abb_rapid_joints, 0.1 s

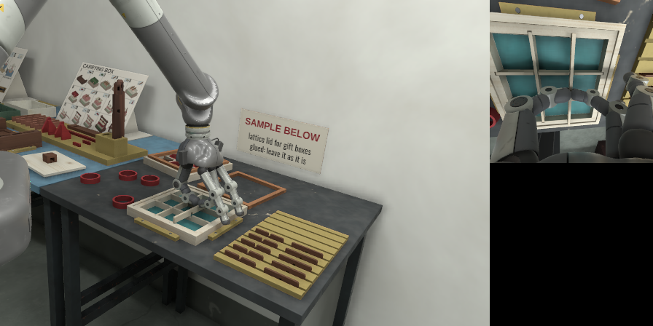R joints -52 38 -33 112 10 42 58, 532 180 36, 6 -11 -99, 48 -87 12, 0, tips 0 -13 158, 30 100 173, 0 9 160, -30 100 174. Torso joints 701. Camera 175 -613 447, 49 81 -31, 87 -48 11
MoveAbsJ [-51.5,37.7,-32.7,111.9,9.8,42.3,57.7], vmax, fine, tool0;
g_MoveTo 0.0;
Set_thumb [0.0,-12.7,157.5];
Set_index [30.3,100.2,173.2];
Set_middle [0.0,8.5,159.9];
Set_ring [-30.3,100.1,173.9];
Set_torso [700.9];

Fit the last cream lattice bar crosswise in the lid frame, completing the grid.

MoveAbsJ [-51.4,37.8,-32.5,112.1,10.0,41.9,57.7], vmax, fine, tool0;
Set_thumb [0.0,-9.6,155.8];
Set_index [30.3,100.1,173.3];
Set_middle [0.0,4.6,158.1];
Set_ring [-30.3,99.8,174.1];
